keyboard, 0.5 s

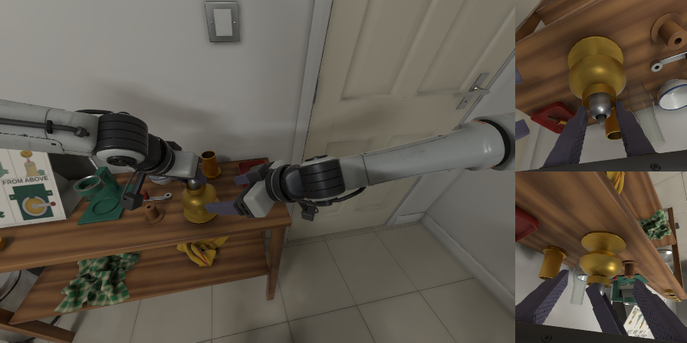R -81 348 327, -70 58 42, -51 0 -86, 100. L -177 353 384, 7 82 57, -99 0 12, 42. Camera 482, 0 65 76, 100 0 0

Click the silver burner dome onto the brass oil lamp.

L> r2 z2
